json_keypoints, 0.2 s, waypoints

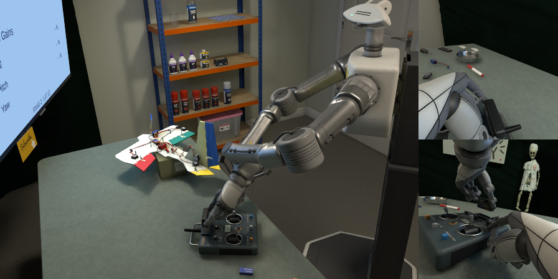R 451 429 15, -19 58 -79, 62 70 36, 0, tips 27 86 102, 31 119 131, 5 43 69, -11 41 63. L 498 577 98, 61 22 -77, 34 -94 0, 43, tips 12 -10 134, 16 -89 135, 7 -49 68, -11 -46 60. Camera 8 1529 909, 39 -81 -43, -91 -41 -6
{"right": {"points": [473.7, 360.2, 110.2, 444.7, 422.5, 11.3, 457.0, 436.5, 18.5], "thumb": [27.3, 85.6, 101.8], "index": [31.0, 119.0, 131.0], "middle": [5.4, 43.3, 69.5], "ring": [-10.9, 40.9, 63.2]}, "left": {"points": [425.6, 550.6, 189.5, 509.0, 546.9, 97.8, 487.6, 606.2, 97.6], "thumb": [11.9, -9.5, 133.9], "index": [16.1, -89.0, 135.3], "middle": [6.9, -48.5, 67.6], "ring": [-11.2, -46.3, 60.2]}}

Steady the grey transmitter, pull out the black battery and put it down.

{"right": {"points": [473.1, 360.3, 104.9, 442.9, 419.7, 4.6, 455.3, 433.9, 11.2], "thumb": [27.1, 84.8, 102.2], "index": [24.0, 98.0, 135.0], "middle": [5.8, 43.7, 68.9]}, "left": {"points": [433.6, 564.0, 192.1, 514.4, 567.6, 100.3, 498.3, 612.3, 100.2], "thumb": [12.9, -44.5, 127.9], "index": [20.2, -53.2, 127.2], "middle": [6.9, -48.1, 67.3], "ring": [-11.2, -45.8, 60.3]}}
